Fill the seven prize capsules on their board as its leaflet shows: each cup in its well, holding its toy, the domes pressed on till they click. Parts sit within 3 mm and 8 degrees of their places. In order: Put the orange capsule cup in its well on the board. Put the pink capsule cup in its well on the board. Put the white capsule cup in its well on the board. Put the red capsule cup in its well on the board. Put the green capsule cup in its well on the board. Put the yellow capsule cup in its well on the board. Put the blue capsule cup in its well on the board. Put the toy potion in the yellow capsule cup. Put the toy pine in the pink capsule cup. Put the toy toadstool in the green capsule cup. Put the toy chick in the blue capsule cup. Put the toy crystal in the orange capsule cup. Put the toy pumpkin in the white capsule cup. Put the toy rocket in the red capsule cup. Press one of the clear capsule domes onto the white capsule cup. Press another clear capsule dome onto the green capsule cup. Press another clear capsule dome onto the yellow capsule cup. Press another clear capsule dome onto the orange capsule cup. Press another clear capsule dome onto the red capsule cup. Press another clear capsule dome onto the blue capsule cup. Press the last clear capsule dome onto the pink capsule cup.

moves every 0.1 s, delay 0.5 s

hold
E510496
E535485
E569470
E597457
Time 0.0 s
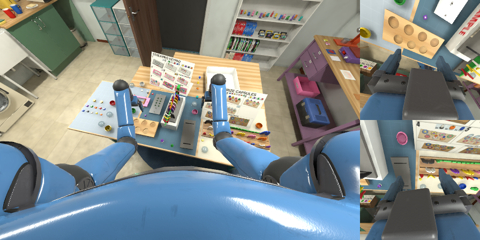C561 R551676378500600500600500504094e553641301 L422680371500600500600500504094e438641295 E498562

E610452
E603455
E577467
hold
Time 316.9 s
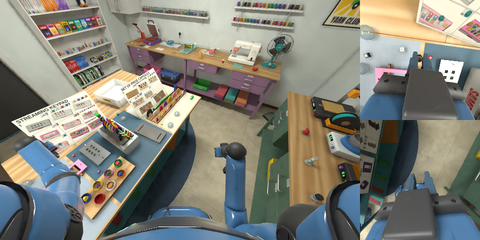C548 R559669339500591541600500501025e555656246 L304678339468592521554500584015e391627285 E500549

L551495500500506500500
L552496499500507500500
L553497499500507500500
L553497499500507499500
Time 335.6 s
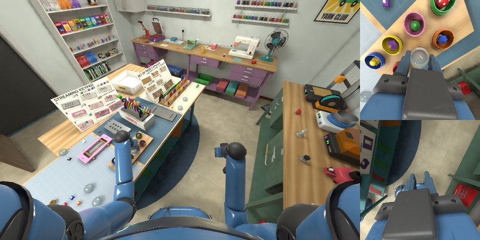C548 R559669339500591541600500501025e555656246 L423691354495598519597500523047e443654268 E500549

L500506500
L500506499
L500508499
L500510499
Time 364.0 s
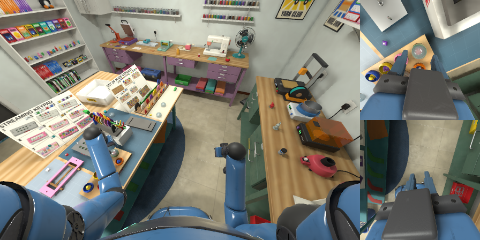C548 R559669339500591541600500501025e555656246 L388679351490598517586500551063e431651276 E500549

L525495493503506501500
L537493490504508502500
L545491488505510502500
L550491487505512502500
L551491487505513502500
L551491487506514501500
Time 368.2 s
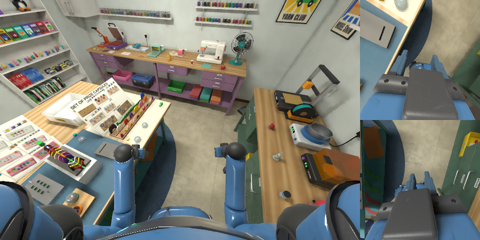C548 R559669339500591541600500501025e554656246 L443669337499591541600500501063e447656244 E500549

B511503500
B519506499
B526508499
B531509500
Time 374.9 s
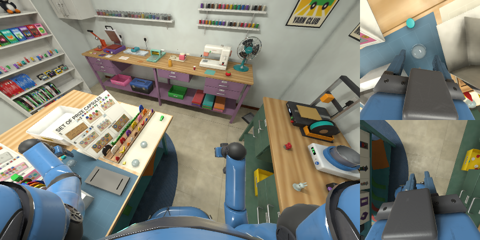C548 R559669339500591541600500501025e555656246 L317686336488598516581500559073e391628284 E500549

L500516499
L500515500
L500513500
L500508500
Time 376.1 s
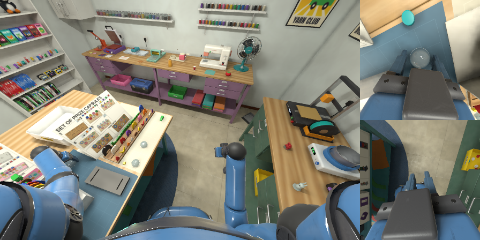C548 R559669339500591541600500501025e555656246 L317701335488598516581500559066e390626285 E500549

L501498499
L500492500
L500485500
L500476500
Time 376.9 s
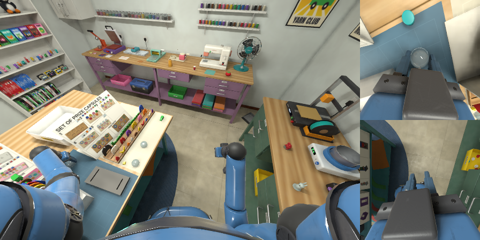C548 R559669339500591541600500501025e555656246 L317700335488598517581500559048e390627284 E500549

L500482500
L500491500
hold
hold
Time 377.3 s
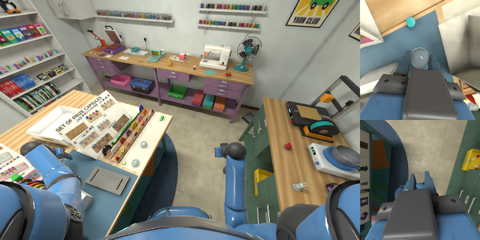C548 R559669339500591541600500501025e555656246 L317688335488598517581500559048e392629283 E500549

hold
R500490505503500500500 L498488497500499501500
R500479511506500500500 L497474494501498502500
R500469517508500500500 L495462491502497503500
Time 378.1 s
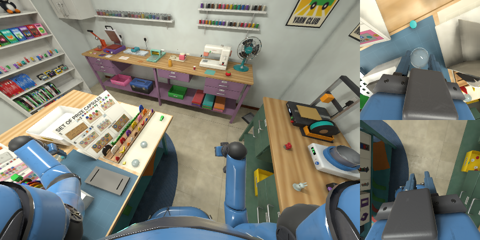C548 R559666341500590544600500501025e555656247 L316675334487598517580500560048e391628283 E500549

R499455524512500500500 L492449488503495504500
R500455523512500500500 L494449488503495505500
R500455523512500501500 L496449489504495506500
R500456523511500501500 L502452493506497509500
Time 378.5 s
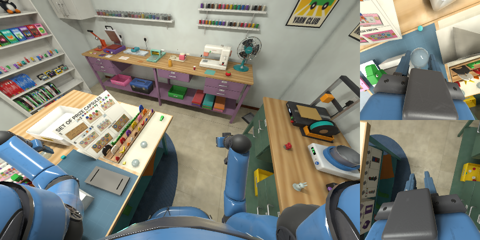C548 R559649350500582557600499501025e555656257 L313655330480596520576502565048e390629282 E500549

R500460521511500500500 L512458498507499513500
R500469516509500500500 L527471505508501514500
R500479511506500500500 L540484512508504511500
R500489505 L547497518506506507500
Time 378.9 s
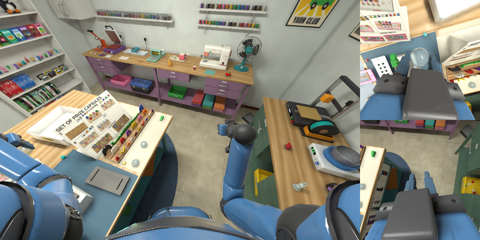C548 R558629360500570571600499501025e556654271 L311633324471593523570504571048e386625281 E500549

L549506520504507504500
R500499500 L549511520503507502500
L549513519503508501500
L550513520502508500500
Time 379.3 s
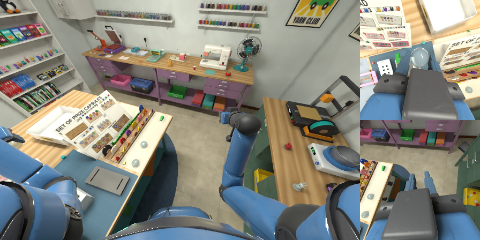C548 R558614369499560580600500501025e557650284 L319617325455583533568509572048e389628280 E500549

L550512520502509499500
L550512520501509499500
L550513519501509499500
L550512519500510498500
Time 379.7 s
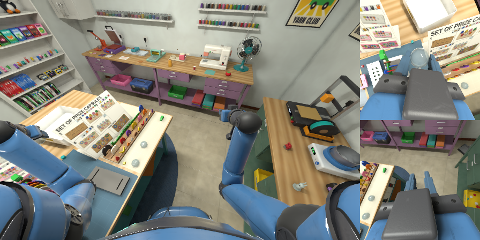C548 R558612370499558581600500501025e557649286 L339619333453577542575509566048e402638281 E500549

L550512519500510498500
L550512519502511499500
L550511519503511500500
L549510519504511500500
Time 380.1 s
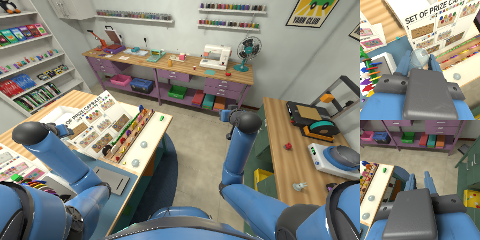C548 R558612370500558581600500501025e557649286 L361624342459576550582508556048e416645280 E500549

L549509519506511500500
L550506519506511501500
L551502518506512501500
L551495517506512500500
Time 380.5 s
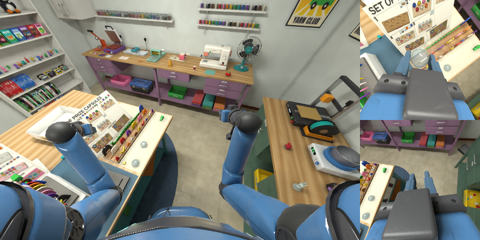C548 R558612369500558581600500501025e557649286 L384630350468576557590506543048e427649278 E500549

L551488516506512499500
L548480514506511499500
L545473511506510499500
L541468509506509499500
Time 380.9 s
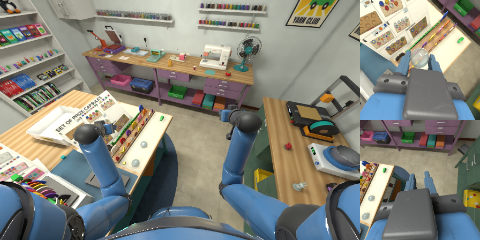C548 R558612369500558581600500501025e557649286 L403633358476572566595504530048e437653273 E500549

L537466508505508499500
L528471505504506499500
L519480503503504499500
L509490502
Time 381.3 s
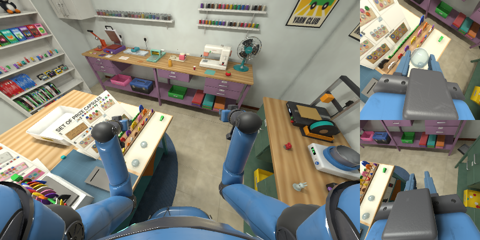C548 R558612369500558581600500501025e557649286 L427627365490564576599502512048e442653273 E500549

L502497500
hold
hold
hold
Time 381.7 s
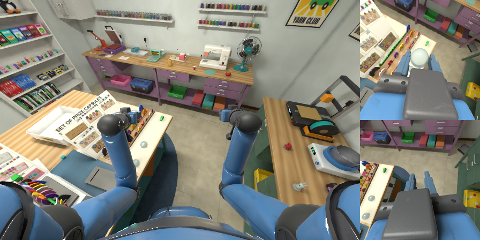C548 R558612369499558581600500501025e556649286 L442614368498559581600501502048e445650282 E500549

B498500506
B494500517
B489500530
B485500541
B482499550
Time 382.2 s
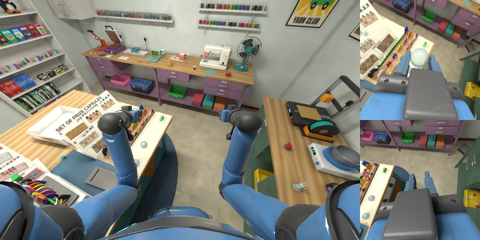C548 R558612369499558581600500501025e557649286 L443612368499559581600500501048e445649285 E500549

B480499559
B477499567
B475498572
B474498574
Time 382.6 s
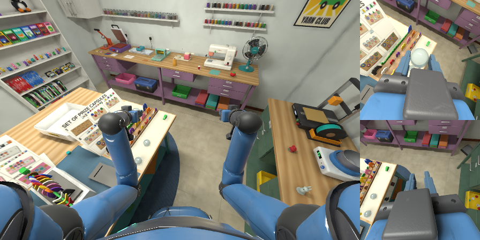C549 R558612369499559581600500501025e555649285 L443612368499559581600500501048e444649282 E500549

B474498575
B474498575
B475498573
B478499567
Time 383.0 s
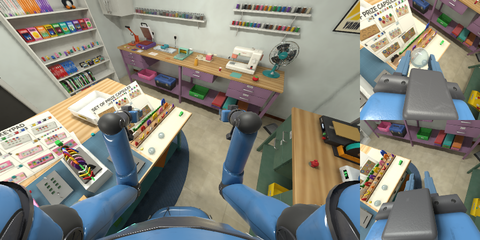C548 R558612369499558581600500501025e557649286 L443612368499559581600500501048e445649284 E500549

B480499559
B483499551
B486500541
B490500530
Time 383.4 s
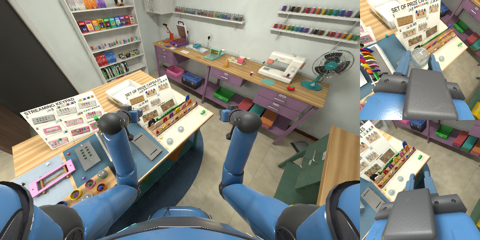C548 R558612370500558581600500501025e557649286 L443612368499559581600500501048e446649285 E500549

B494500517
B498500508
B502504510
B506509523
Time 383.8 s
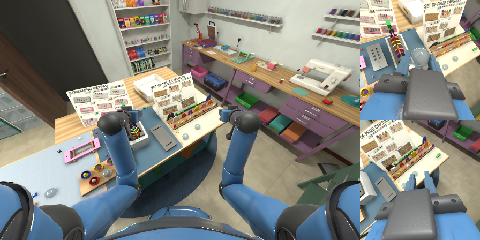C548 R558612370500558581600500501025e557649286 L443612368499558581600500501048e446649285 E500549

B510515537
B512520549
B514524559
B515527567
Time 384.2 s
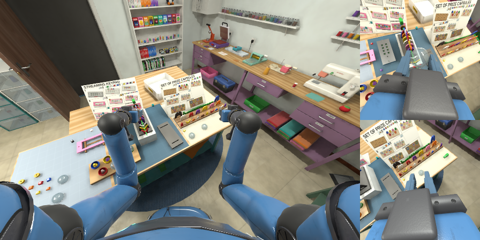C548 R558612370500558581600500501025e557649287 L443612368499558581600500501048e446649285 E500549

B516528571
B516528571
B516527569
B515525563
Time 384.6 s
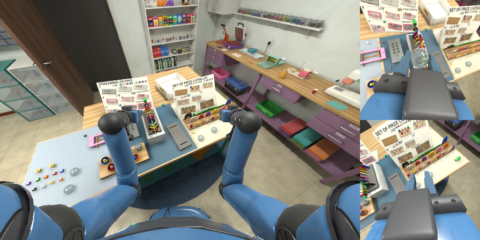C548 R558612370499558581600500501025e555649286 L443612368499559581600501501048e444649285 E500549

B513521555
B510517544
B507511530
B504505515
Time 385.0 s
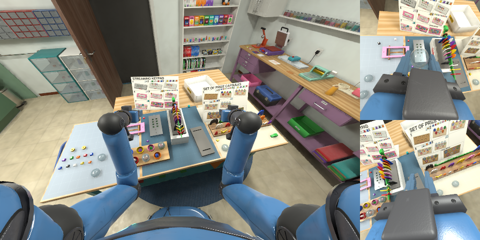C548 R558612369499559581600500501025e557649286 L443612368499559581600500501048e445649284 E500549

hold
hold
hold
R499500500
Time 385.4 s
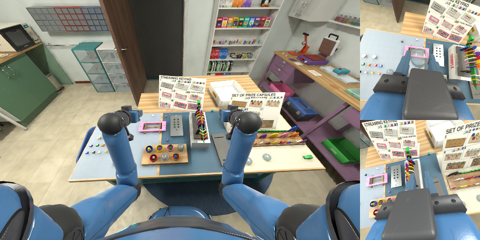C549 R558612369500559581600500501025e558649285 L443613368500559581600500501048e446649284 E500549

hold
hold
hold
hold
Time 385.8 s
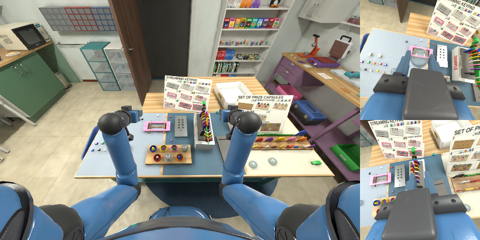C548 R558612370499558581600500501025e556649286 L443612368499558581600500501048e445649285 E500549

hold
R502501499500500500504 L501501500
R508509496497501499500 L504510499497501500500
R517517491493502497512 L508521497493502500500
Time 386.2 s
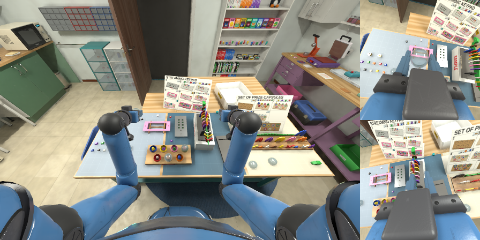C548 R558612369499558581600500501025e557649286 L443612368499559581600500501048e446649284 E500549

R526526486490504496500 L514532496490503500500
R533533483488505496519 L518540496488504500500
R536536482487505497500 L520544495486505500500
R537536481486505497507 L520545494485505501500
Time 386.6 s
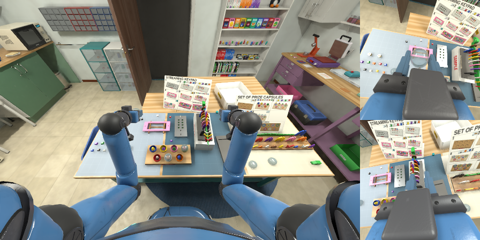C548 R558612369499558581600500501025e556649285 L443612368499559581600500501048e445649284 E500549

R536536481487505497500 L519545494486504501500
R536537481488505498508 L518546494486504501500
R536536481488505499500 L519545494485505501500
R536535480487505499508 L520545493485505502500
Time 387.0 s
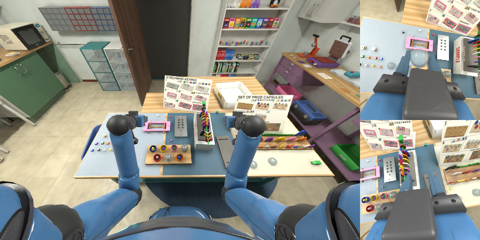C548 R567621365506567574600495497043e559651280 L448623367502567574600500497048e447651280 E500549

R535535480487504500500 L519544494486504502500
R535536481488504501506 L519544494486504502500
R535536481488505502500 L518541494487504502500
R535535481488505503500 L516537495488504502500
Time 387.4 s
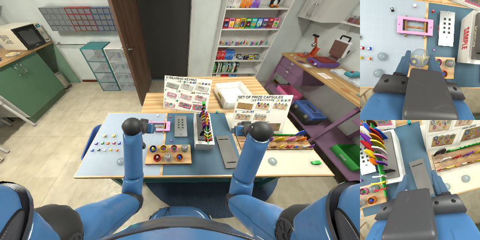C548 R585639356514581557599490490060e562653273 L457646365506583555599500490048e449653275 E500549

R534535481487504503500 L512530496491503502500
R532536481487503504500 L508521496493502501500
R529538482487502506500 L505510498
R524538484487502507500 L502503499499501500500
